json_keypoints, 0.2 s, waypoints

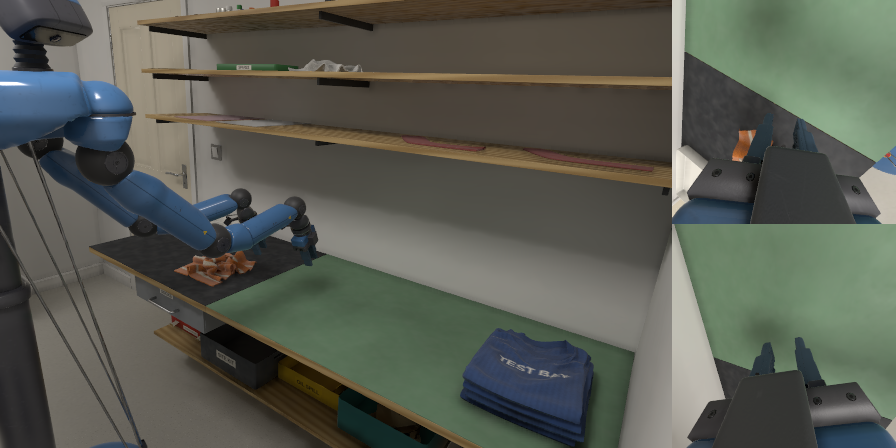R 746 -205 171, 38 1 -92, -89 -28 -37, 32. L 683 0 170, 38 1 -92, -89 -28 -37, 31. Base. Camera -311 -1210 758, 73 62 -30, 66 -75 4
{"right": {"points": [699.9, -205.9, 281.6, 768.8, -197.5, 180.3, 723.0, -211.9, 161.1]}, "left": {"points": [636.9, -1.1, 281.1, 660.3, -7.0, 160.8, 705.6, 7.1, 179.8]}, "base": [0.0, 0.0, 0.000]}

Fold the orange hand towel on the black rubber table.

{"right": {"points": [700.4, -206.4, 281.1, 769.2, -198.0, 179.8, 723.4, -212.4, 160.7]}, "left": {"points": [637.3, -1.6, 280.7, 660.6, -7.3, 160.4, 705.9, 6.8, 179.4]}, "base": [-18.0, 46.4, 0.014]}
